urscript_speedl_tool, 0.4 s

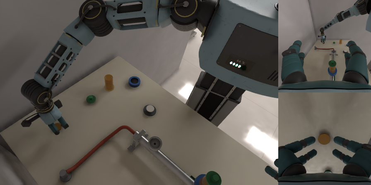R -281 729 359, 0 100 0, -72 0 70, 38, tips 19 -27 112, 19 27 112, -19 27 112, -19 -27 112. L 306 411 62, -86 7 51, 51 10 85, 112, tips 19 66 131, 19 -66 131, -19 -66 131, -19 66 131. Base. Camera 753, 6 80 60, 100 -8 0

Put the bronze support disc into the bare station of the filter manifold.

speedl(in_tool([0.000, -0.001, 0.001, 0.01, -0.01, 0.00]), a=5) # right
rq_move(167) # right
set_thumb([0.000, 0.000, 0.000]) # right
set_index([0.000, 0.000, 0.000]) # right
set_middle([0.000, 0.000, 0.000]) # right
set_ring([0.000, 0.000, 0.000]) # right
speedl(in_tool([0.000, 0.000, 0.000, 0.00, 0.00, 0.00]), a=5) # left
rq_move(0) # left
set_thumb([0.000, 0.000, 0.000]) # left
set_index([0.000, 0.000, 0.000]) # left
set_middle([0.000, 0.000, 0.000]) # left
set_ring([0.000, 0.000, 0.000]) # left
set_base([0.000, 0.000, 0.000])
